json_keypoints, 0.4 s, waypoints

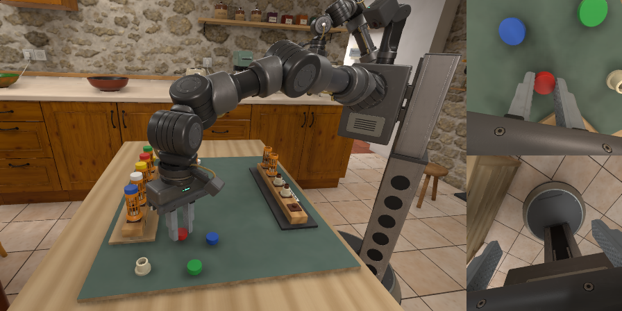R 317 15 1144, 0 0 -100, 0 -100 0, 110. L 258 885 886, 0 0 -100, 17 99 0, 24. Base. Camera -49 1160 1222, 52 -76 -38, -82 -58 5
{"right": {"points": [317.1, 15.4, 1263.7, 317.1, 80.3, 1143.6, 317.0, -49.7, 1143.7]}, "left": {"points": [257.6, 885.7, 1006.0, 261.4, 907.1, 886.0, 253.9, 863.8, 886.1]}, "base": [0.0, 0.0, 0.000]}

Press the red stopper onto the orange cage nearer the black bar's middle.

{"right": {"points": [317.0, 14.4, 1263.9, 317.1, 79.4, 1143.9, 316.9, -50.6, 1143.9]}, "left": {"points": [244.9, 754.0, 1076.2, 246.8, 764.3, 956.2, 243.1, 743.3, 956.2]}, "base": [-0.1, 0.0, 0.000]}
